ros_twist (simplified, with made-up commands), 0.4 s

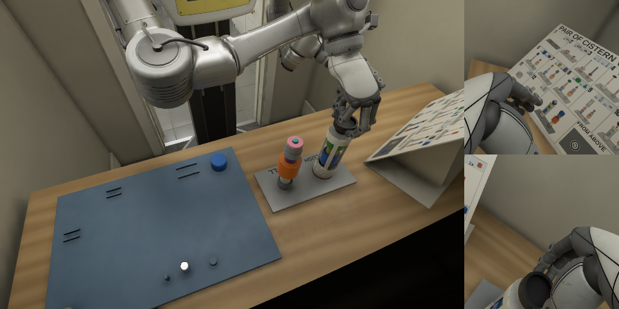R 558 165 211, 0 0 -100, 100 0 0, 43, tips 14 20 134, 26 80 136, 7 78 135, -11 47 60. L 399 362 133, 89 -6 -46, -7 -100 0, 104, tips 9 10 133, 25 -112 135, 6 -113 135, -11 -113 131. Base. Camera 845 -191 600, -59 17 -79, 33 94 -3

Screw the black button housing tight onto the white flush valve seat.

right_twist: {linear: {x: 0.001, y: -0.003, z: 0.000}, angular: {x: 0.00, y: -0.01, z: -0.08}}
right_gripper: {position: 0.028}
right_thumb: {thumb_x: -0.002, thumb_y: -0.001, thumb_z: 0.000}
right_index: {index_x: 0.000, index_y: 0.000, index_z: 0.000}
right_middle: {middle_x: 0.000, middle_y: 0.000, middle_z: 0.000}
right_ring: {ring_x: 0.000, ring_y: 0.000, ring_z: 0.000}
left_twist: {linear: {x: 0.000, y: 0.000, z: 0.000}, angular: {x: 0.00, y: 0.00, z: 0.00}}
left_gripper: {position: 0.104}
left_thumb: {thumb_x: 0.000, thumb_y: 0.000, thumb_z: 0.000}
left_index: {index_x: 0.000, index_y: 0.000, index_z: 0.000}
left_middle: {middle_x: 0.000, middle_y: 0.000, middle_z: 0.000}
left_ring: {ring_x: 0.000, ring_y: 0.000, ring_z: 0.000}
cmd_vel: {linear: {x: 0.000, y: 0.000}, angular: {z: 0.000}}
